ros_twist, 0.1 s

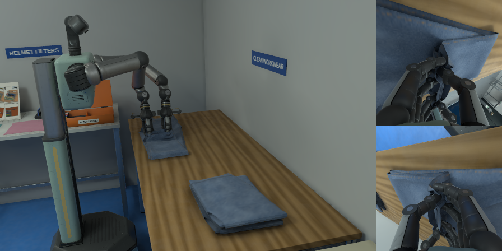R 413 -1 864, 4 -45 -89, 1 89 -45, 0, tips 0 -4 141, 23 -3 142, 0 14 148, -23 2 144. L 525 -2 866, -6 -44 -90, -1 -90 44, 0, tips 0 4 142, 23 3 142, 0 -13 148, -23 0 144. Base. Camera 253 -1965 1558, 19 93 -32, 98 -22 -5

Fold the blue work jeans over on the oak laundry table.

right_twist: {linear: {x: -0.006, y: 0.025, z: -0.046}, angular: {x: -0.18, y: 0.03, z: -0.01}}
right_gripper: {position: 0.000}
right_thumb: {thumb_x: 0.000, thumb_y: 0.000, thumb_z: 0.000}
right_index: {index_x: 0.000, index_y: 0.000, index_z: 0.000}
right_middle: {middle_x: 0.000, middle_y: 0.000, middle_z: 0.000}
right_ring: {ring_x: 0.000, ring_y: 0.000, ring_z: 0.000}
left_twist: {linear: {x: -0.001, y: 0.042, z: -0.071}, angular: {x: -0.29, y: 0.01, z: 0.00}}
left_gripper: {position: 0.000}
left_thumb: {thumb_x: 0.000, thumb_y: 0.000, thumb_z: 0.000}
left_index: {index_x: 0.000, index_y: 0.000, index_z: 0.000}
left_middle: {middle_x: 0.000, middle_y: 0.000, middle_z: 0.000}
left_ring: {ring_x: 0.000, ring_y: 0.000, ring_z: 0.000}
cmd_vel: {linear: {x: 0.000, y: 0.000}, angular: {z: 0.00}}
